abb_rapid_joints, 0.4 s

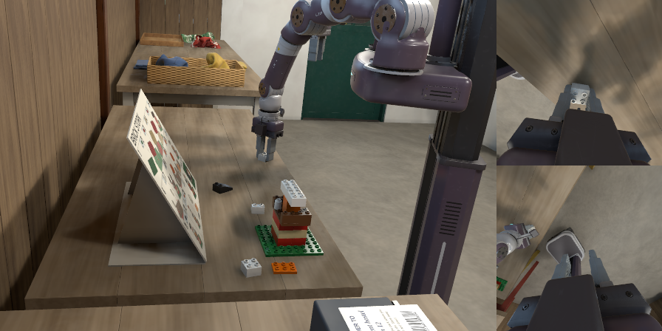R joints 38 -3 36 115 0 31 -18, 285 -363 323, 0 0 -100, -33 -94 0, 37. L joints -45 80 14 58 -1 27 109, 393 -140 17, 0 0 -100, 89 -45 0, 30. Torso joints 804. Base. Camera 142 1306 525, 19 -92 -35, -97 -23 7
T_ROB_R: MoveAbsJ [37.6,-2.7,36.1,114.8,0.1,31.4,-18.3], vmax, fine, tool0;
T_ROB_R: g_MoveTo 37.4;
T_ROB_L: MoveAbsJ [-44.7,80.2,14.5,58.3,-0.7,27.0,108.7], vmax, fine, tool0;
T_ROB_L: g_MoveTo 30.4;
Set_torso [803.5];
Set_base [0.0,0.0,0.0];

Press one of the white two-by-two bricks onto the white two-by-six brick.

T_ROB_R: MoveAbsJ [37.6,-2.7,36.1,114.8,0.1,31.4,-18.2], vmax, fine, tool0;
T_ROB_L: MoveAbsJ [-41.9,69.1,20.9,70.8,-0.2,19.1,107.2], vmax, fine, tool0;
T_ROB_L: g_MoveTo 0.0;
Set_base [-0.1,-0.2,0.0];
